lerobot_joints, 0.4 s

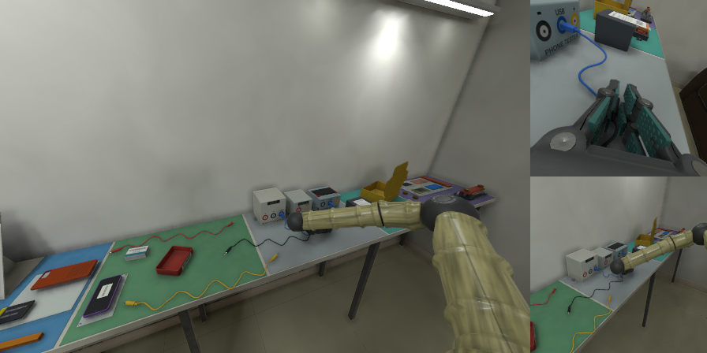R joints 99 49 58 101 42 107 131, 792 -485 34, 22 -87 -43, -97 -24 -1, 11. Torso joints 556. Camera 141 -20 637, 90 -18 -40, -20 -98 0
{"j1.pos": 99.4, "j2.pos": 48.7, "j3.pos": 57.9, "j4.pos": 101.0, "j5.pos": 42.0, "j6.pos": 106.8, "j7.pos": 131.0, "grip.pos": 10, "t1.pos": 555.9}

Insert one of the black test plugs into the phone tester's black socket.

{"j1.pos": 104.7, "j2.pos": 54.1, "j3.pos": 57.4, "j4.pos": 105.7, "j5.pos": 39.9, "j6.pos": 97.6, "j7.pos": 120.3, "grip.pos": 0, "t1.pos": 556.0}
